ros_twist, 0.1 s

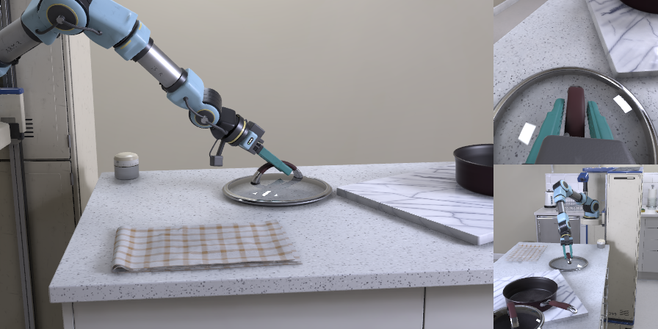R 904 -132 58, 71 30 -64, 38 -92 0, 29. Camera 839 -1785 477, -1 97 -24, 100 1 -1

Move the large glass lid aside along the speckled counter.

twist: {linear: {x: 0.000, y: 0.000, z: 0.000}, angular: {x: 0.00, y: 0.00, z: 0.00}}
gripper: {position: 0.000}
